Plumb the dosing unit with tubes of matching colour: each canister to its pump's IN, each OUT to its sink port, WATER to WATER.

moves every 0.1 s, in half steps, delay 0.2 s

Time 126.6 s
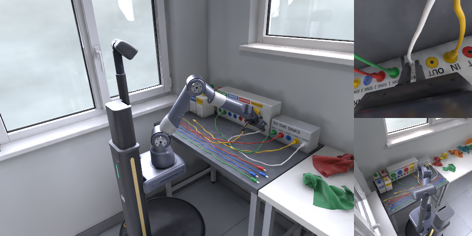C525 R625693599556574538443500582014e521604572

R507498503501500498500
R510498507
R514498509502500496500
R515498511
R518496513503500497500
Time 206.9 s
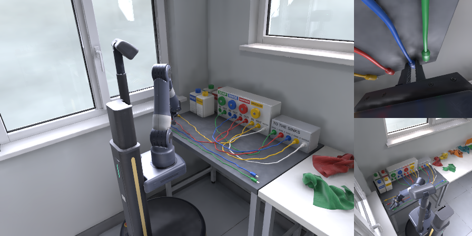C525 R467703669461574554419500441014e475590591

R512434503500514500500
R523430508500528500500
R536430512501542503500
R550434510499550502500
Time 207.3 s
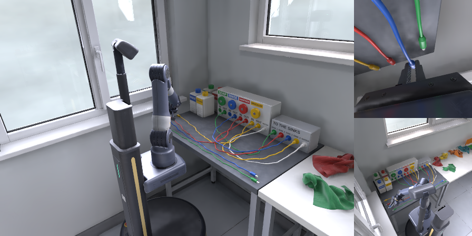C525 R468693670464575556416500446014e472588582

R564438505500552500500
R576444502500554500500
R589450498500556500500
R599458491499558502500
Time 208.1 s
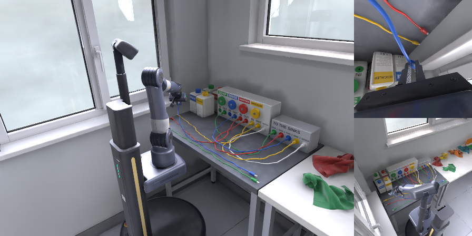C525 R499669671512574566402499518014e465587562

R621488473500548500500
R622494471498544499500
R617500471498538499500
R619508472500536500500
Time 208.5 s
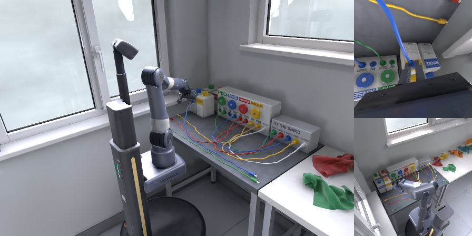C525 R524665667535574557415499552014e466587565

R615514472500530500500
R613524471498526499500
R607536470498522499500
R597550472499516502500
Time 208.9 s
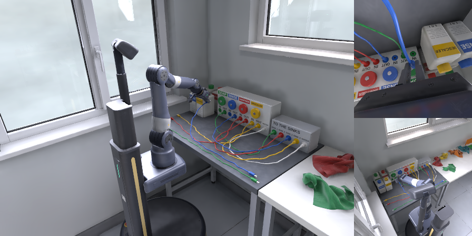C525 R550665661548574547431499572014e472587574

R576554478500510500500
R548546487500506500500
R524530491500504500500
R510518493
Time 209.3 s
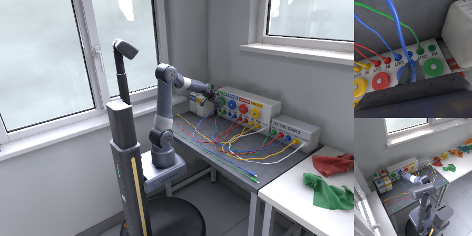C525 R570675656554574540440500580014e483589583

R504508497
R501504498
hold
hold
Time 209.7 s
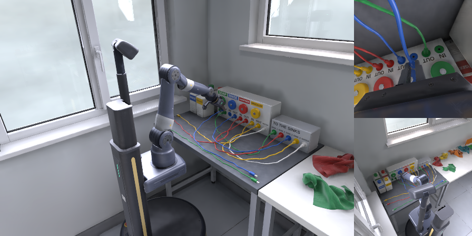C525 R573679655554574539442500581014e487590585

hold
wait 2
R504508502
R509518504
R514534509
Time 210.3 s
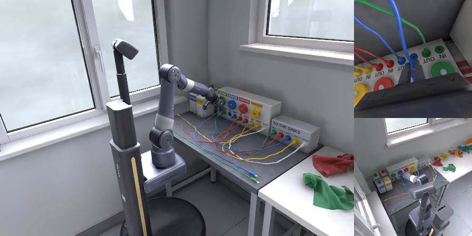C525 R573679655554574539442500581014e487590585

R518546513
R520546514
R519540511
R515524509501502498500
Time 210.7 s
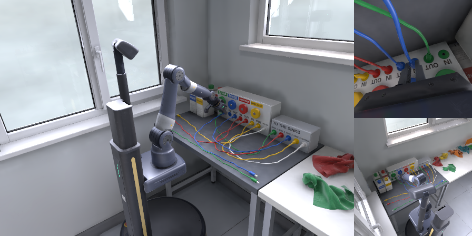C525 R577688657554574539442500581014e492592589

R514510509
R512502508
R512500508
R508498506
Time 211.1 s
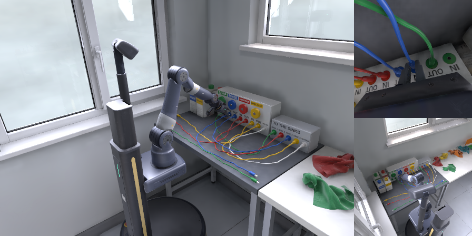C525 R580693660555574539442500582014e497595594

R509498504
R509500504
hold
hold
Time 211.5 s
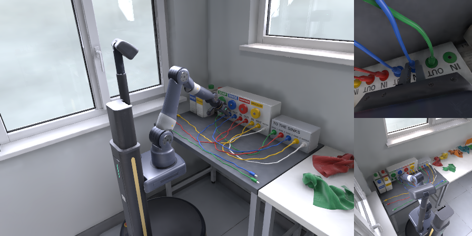C525 R581692660555574539442500582014e498596595

R509500504
R514500507501500498500
R517500510504500497500
R519498511504500497500
R525498514503500495500
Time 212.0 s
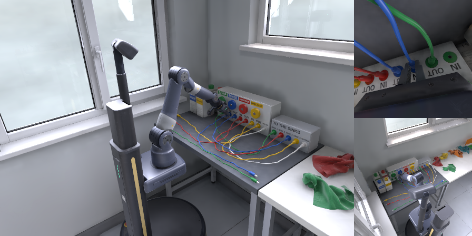C525 R582692661555574539442500582014e499596595

R527498517
R531498519505500494500
R529498518
R527498517
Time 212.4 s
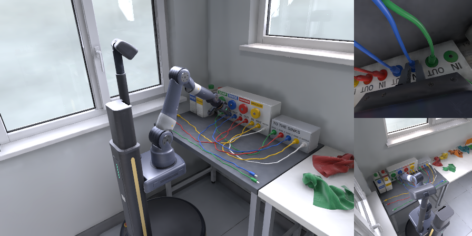C525 R583692662555574539442500582014e500597596

hold
hold
R517498510504500497500
R507498503503500499500
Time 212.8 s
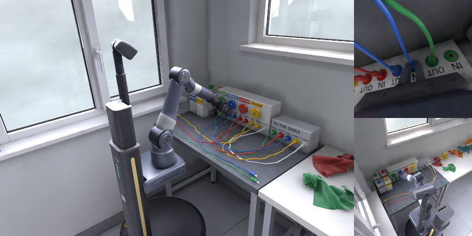C525 R583692662555574539442500581014e500597596

R499498497500500500500
R494498493499500502500
R494498493
hold
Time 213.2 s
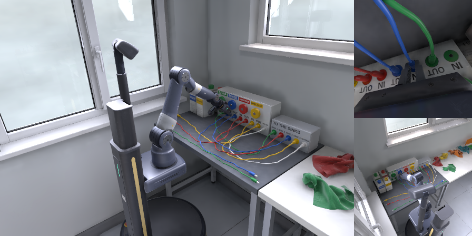C525 R583692662554574539442500581014e500597596

hold
R499498497500500500500 B500500500
hold
hold
hold
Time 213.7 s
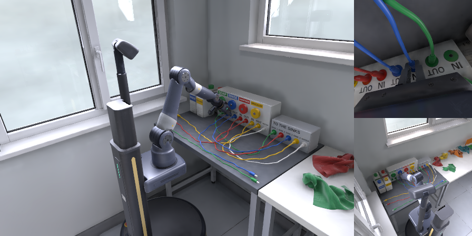C525 R583692662554574539442500581014e500596596

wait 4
R499498497500500500514
R495498496
R493498492
R495498496500502500500
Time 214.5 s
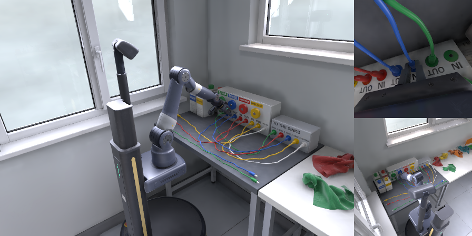C525 R583692662554574539442500581019e500596596

hold
R498500499
R497498496
R493488492
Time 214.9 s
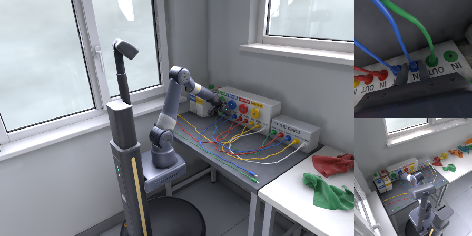C525 R582692661554574539442500582028e499596595

R484476488499498502500
R465464481497494501500
R447462477495490502500
R421474481489478504500
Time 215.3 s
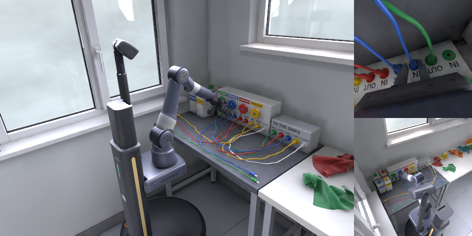C525 R581690660554575539442500581028e497595593

R401490485486466507500
R387502487484458510500
R382508489484452510500
R379510490486448511500
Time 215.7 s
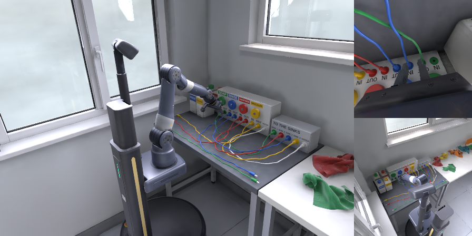C525 R565685656546579541430504571028e486590585

R374512490489446510500
R376510491493446510500
R379508490496446509500
R383508491500446509500
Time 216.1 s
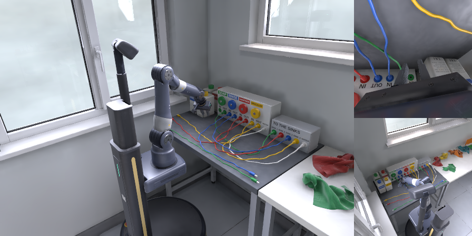C525 R539687654524586545409504541028e476587577

R387508491505448509500
R387506491507448508500
R390504490510450507500
R388504490513450506500
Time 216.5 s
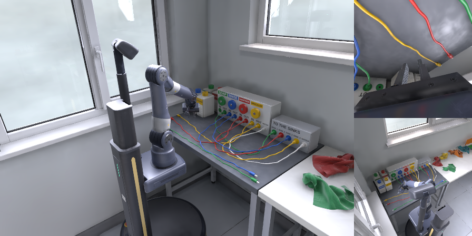C525 R513688652500587549400498502028e470587571

R390504490517450506500
R394504490520454505500
R402504492521458503500
R428502493516468503500
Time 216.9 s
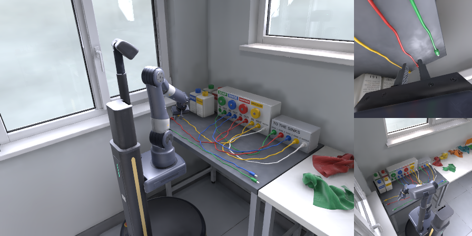C525 R489690650477582553406496465028e466587565

R458500496510482502500
R477500498505490503500
R489500499
R498500499502498501500
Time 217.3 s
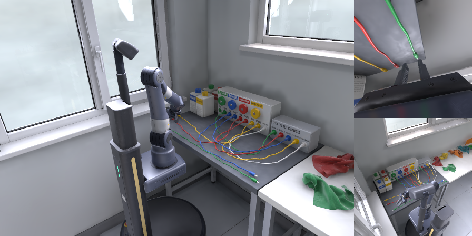C525 R473690648463575555417500445028e465587563

hold
hold
R500500500
hold
